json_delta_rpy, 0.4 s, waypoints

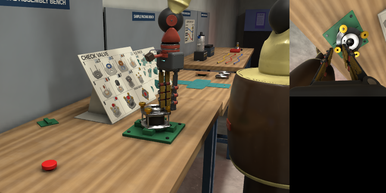R 416 28 115, 0 0 -100, 61 -79 0, 34. Base. Camera 424 967 390, 8 -96 -26, -100 -8 0

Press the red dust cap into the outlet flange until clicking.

{"arm": {"position": {"x": 6.4, "y": 4.7, "z": 28.0}, "rotation": {"roll": -3.3, "pitch": -0.7, "yaw": 25.5}}, "base": {"forward": 0.8, "left": 0.2, "turn_left": 0.0}}
